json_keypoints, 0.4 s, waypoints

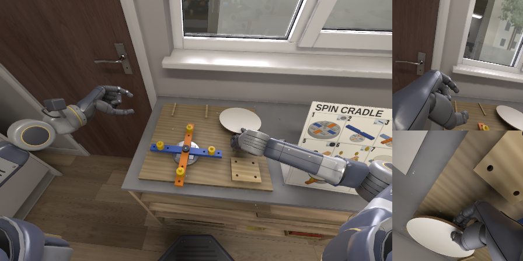R 558 -206 68, 97 -9 -22, -22 2 -97, 0, tips 15 40 124, 24 55 125, 6 55 124, -10 40 64, -21 39 57. L 502 218 279, 36 -77 -53, -92 -19 -36, 27, tips 15 -18 124, 15 -76 126, 6 -44 74, -10 -40 66, -22 -40 59. Base. Head 0 50. Camera 111 1 604, 65 0 -76, 0 -100 0
{"right": {"points": [441.3, -194.9, 95.0, 560.0, -205.9, 78.0, 555.5, -205.5, 58.1], "thumb": [15.4, 39.6, 123.6], "index": [24.1, 54.9, 124.9], "middle": [6.4, 55.1, 124.3], "ring": [-9.7, 39.8, 63.6], "little": [-21.0, 39.1, 57.1]}, "left": {"points": [458.2, 310.5, 342.4, 480.0, 213.8, 270.9, 523.0, 222.5, 287.7], "thumb": [15.1, -17.9, 124.2], "index": [14.8, -76.1, 125.5], "middle": [6.3, -43.7, 74.1], "ring": [-10.0, -40.0, 66.2], "little": [-21.6, -39.5, 59.4]}, "base": [0.0, 0.0, 0.000], "head": [0.003, 0.866]}

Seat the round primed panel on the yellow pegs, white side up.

{"right": {"points": [437.9, -194.1, 81.0, 556.8, -205.3, 95.9, 557.7, -205.3, 75.9], "thumb": [18.3, 65.8, 111.1], "index": [21.1, 40.9, 118.9], "middle": [5.7, 43.3, 118.7], "ring": [-9.6, 39.8, 59.2], "little": [-20.8, 39.1, 54.2]}, "left": {"points": [458.0, 310.6, 342.4, 479.8, 213.8, 270.8, 523.0, 222.6, 287.7], "thumb": [15.2, -18.1, 124.2], "index": [15.1, -76.8, 125.5], "middle": [6.3, -43.9, 73.6], "ring": [-10.0, -39.9, 66.2], "little": [-21.2, -39.6, 59.1]}}
